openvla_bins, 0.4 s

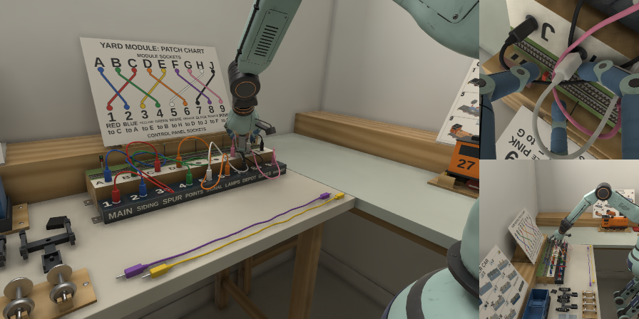R 10 -56 879, 0 55 84, -90 37 -24, 47, tips 0 -32 147, 27 15 146, -27 16 147. Base. Camera 326, 4 -94 -33

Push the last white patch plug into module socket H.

126 125 138 128 128 128 83 128 128 128 128 129 128 128 128 128 128 128 128
